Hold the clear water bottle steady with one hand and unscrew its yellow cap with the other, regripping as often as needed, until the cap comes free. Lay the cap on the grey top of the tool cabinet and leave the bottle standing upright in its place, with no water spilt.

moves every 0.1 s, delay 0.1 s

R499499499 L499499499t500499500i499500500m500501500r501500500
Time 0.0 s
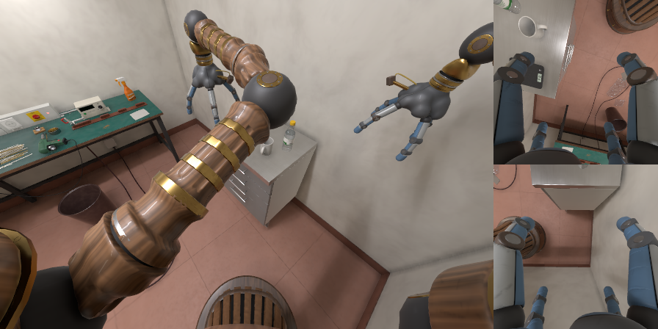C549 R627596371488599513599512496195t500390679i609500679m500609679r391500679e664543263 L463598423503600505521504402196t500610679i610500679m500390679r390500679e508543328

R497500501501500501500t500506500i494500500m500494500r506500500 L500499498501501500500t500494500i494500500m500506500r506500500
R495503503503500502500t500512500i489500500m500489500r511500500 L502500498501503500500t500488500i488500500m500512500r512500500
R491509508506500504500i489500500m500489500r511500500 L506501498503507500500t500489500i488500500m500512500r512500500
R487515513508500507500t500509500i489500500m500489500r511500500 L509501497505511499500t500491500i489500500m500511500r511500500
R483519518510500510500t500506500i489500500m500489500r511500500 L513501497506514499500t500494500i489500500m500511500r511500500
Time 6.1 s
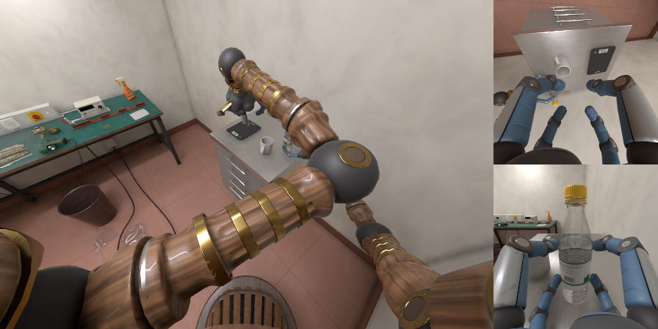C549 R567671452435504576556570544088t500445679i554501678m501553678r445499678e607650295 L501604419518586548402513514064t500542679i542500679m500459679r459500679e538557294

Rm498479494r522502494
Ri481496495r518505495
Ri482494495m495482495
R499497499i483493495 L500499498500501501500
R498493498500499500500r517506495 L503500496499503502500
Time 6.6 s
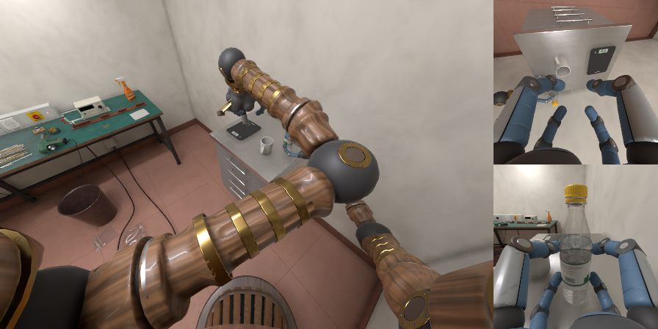C549 R567671452435505576556570544079t500449678i548503677m503548677r451497678e607650295 L501604419518586548402513514064t500542679i542500679m500459679r459500679e538557294

R496488494500498500500 L507502493497505504500
R493483489500496500500i484492495m495483495 L511503490496507506500
R489482482500495500500 L516503488495510508500
R485481475500494500500i484491495m494483495r517506495 L519504487493513509500e500501500
R479484468500492500500e509504485 L520506485492514509500
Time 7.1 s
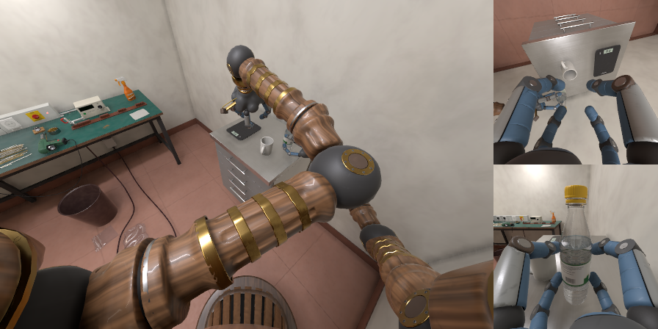C549 R564665446430505572553571547079t500450677i548503677m502548678r451498678e611651290 L508606415514591539404503527064t500542679i542500679m500459679r459500679e539559292

R475488462501491500500e507505482 L519506486492514508500
R473491459501490500500i484489495m493483494r517507495e504508481 L519507486492514507500
R472494457500490500500e501509481 L519507486492514507500
R471496456500490500500e499510481 L520507486491515507500
R471498456501489501500e497510482 L520507486491515506500
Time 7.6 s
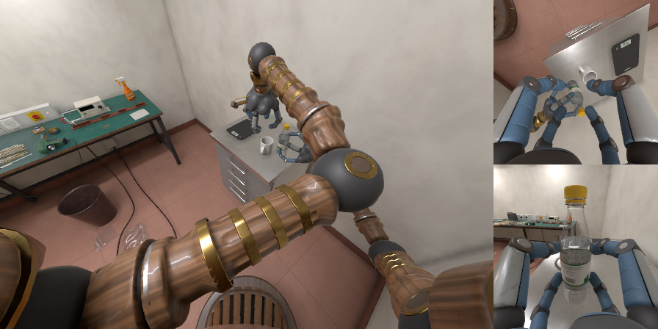C549 R549660424420506560545570554079t500450677i548502677m502548678r451499678e614656277 L519611407507597522415495553064t500542679i542500679m500459679r459500679e539560291

R472500458500489501500i484488495m492483495r517508495e496509485 L518509486491514505500
R474501461500490500500e496508486 L517510487491514505500
R477501466500491500500e496506489 L514511490492513504500
R481502472500493500500e496505492 L510512492494511502500
R486502479500494500500i485487494m491483494r517508494e497503495 L506510495495508501500
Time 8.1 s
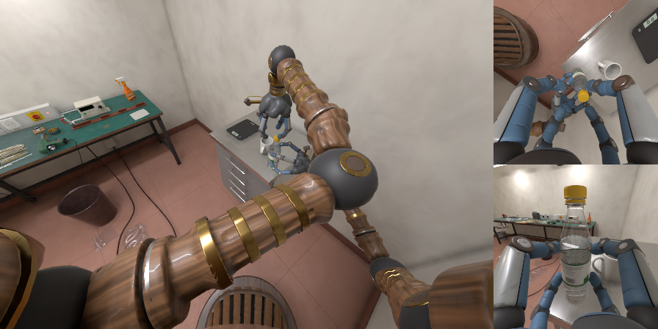C549 R536661404411505546536571561078t500450677i548502678m502548678r451499678e611661267 L529617400501600505433497574064t500542679i542500679m500459679r459500679e538561294

R490501485e498502499 L503507497496506501500
R494500492500497500500 L500504498
hold
L498499499500500500500
R499498498 L499499499
